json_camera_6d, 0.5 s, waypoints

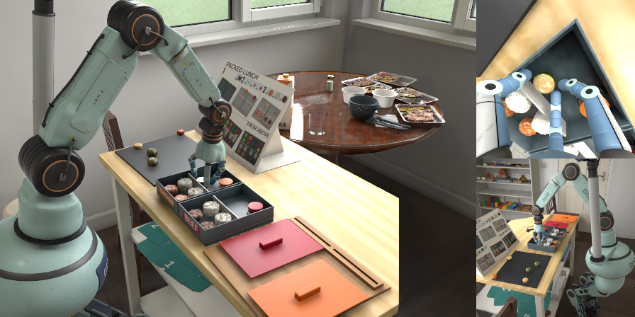R -95 69 1460, -12 84 53, 82 38 -43, 36, tips 0 -51 146, 11 7 148, -12 7 148. Base. Camera 752, 0 -89 -45
{"arm": {"position": [-0.095, 0.069, 1.460], "rotation": [0.563, -0.379, 0.735, 0.818, 0.383, -0.429], "gripper": 0.036, "thumb": [0.000, -0.051, 0.146], "index": [0.011, 0.007, 0.148], "middle": [-0.012, 0.007, 0.148]}, "base": [0.000, 0.000, 0.000]}

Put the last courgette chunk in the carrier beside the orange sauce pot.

{"arm": {"position": [-0.095, 0.069, 1.460], "rotation": [0.563, -0.379, 0.735, 0.818, 0.383, -0.429], "gripper": 0.036, "thumb": [0.000, -0.047, 0.146], "index": [0.013, 0.008, 0.147], "middle": [-0.013, 0.008, 0.147]}, "base": [0.000, 0.000, 0.000]}
